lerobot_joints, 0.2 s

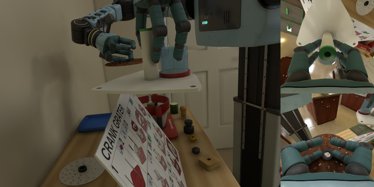R joints 99 40 -113 88 -14 78 166, 383 -48 347, -59 70 -41, 76 65 1, 14, tips 18 -17 107, 19 13 105, -19 19 108, -19 -19 108. L joints 98 59 -81 111 -81 103 -37, 425 237 375, 1 0 -100, -1 -100 0, 20, tips 18 18 131, 19 -18 131, -19 -29 130, -19 30 131. Torso joints 807. Base. Camera 593 595 414, -31 -91 -27, -93 35 -10
{"right_j1.pos": 99.1, "right_j2.pos": 39.5, "right_j3.pos": -113.5, "right_j4.pos": 88.1, "right_j5.pos": -13.7, "right_j6.pos": 78.3, "right_j7.pos": 165.9, "right_grip.pos": 12, "right_thumb_x.pos": 18.4, "right_thumb_y.pos": -16.7, "right_thumb_z.pos": 106.8, "right_index_x.pos": 18.6, "right_index_y.pos": 13.4, "right_index_z.pos": 105.0, "right_middle_x.pos": -18.6, "right_middle_y.pos": 19.0, "right_middle_z.pos": 108.1, "right_ring_x.pos": -18.6, "right_ring_y.pos": -19.5, "right_ring_z.pos": 108.0, "left_j1.pos": 97.6, "left_j2.pos": 59.4, "left_j3.pos": -81.3, "left_j4.pos": 111.3, "left_j5.pos": -80.9, "left_j6.pos": 102.6, "left_j7.pos": -37.4, "left_grip.pos": 18, "left_thumb_x.pos": 18.2, "left_thumb_y.pos": 18.1, "left_thumb_z.pos": 130.6, "left_index_x.pos": 18.6, "left_index_y.pos": -17.8, "left_index_z.pos": 130.6, "left_middle_x.pos": -18.6, "left_middle_y.pos": -29.3, "left_middle_z.pos": 130.4, "left_ring_x.pos": -18.6, "left_ring_y.pos": 29.6, "left_ring_z.pos": 130.6, "t1.pos": 807.0, "forward.pos": 0.0, "left.pos": 0.0, "turn_left.pos": 0.0}

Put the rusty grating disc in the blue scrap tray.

{"right_j1.pos": 98.9, "right_j2.pos": 39.1, "right_j3.pos": -113.4, "right_j4.pos": 87.4, "right_j5.pos": -13.6, "right_j6.pos": 78.5, "right_j7.pos": 165.9, "right_grip.pos": 12, "right_thumb_x.pos": 18.4, "right_thumb_y.pos": -16.0, "right_thumb_z.pos": 105.9, "right_index_x.pos": 18.6, "right_index_y.pos": 13.2, "right_index_z.pos": 104.2, "right_middle_x.pos": -18.6, "right_middle_y.pos": 12.8, "right_middle_z.pos": 105.0, "right_ring_x.pos": -18.6, "right_ring_y.pos": -13.7, "right_ring_z.pos": 104.2, "left_j1.pos": 97.5, "left_j2.pos": 59.2, "left_j3.pos": -81.4, "left_j4.pos": 110.8, "left_j5.pos": -81.0, "left_j6.pos": 102.6, "left_j7.pos": -37.7, "left_grip.pos": 4, "left_thumb_x.pos": 19.0, "left_thumb_y.pos": 0.7, "left_thumb_z.pos": 124.2, "left_index_x.pos": 19.6, "left_index_y.pos": 12.2, "left_index_z.pos": 114.6, "left_middle_x.pos": -17.6, "left_middle_y.pos": 2.7, "left_middle_z.pos": 118.4, "left_ring_x.pos": -17.6, "left_ring_y.pos": -2.4, "left_ring_z.pos": 118.6, "t1.pos": 807.0, "forward.pos": 34.2, "left.pos": -1.7, "turn_left.pos": 0.0}
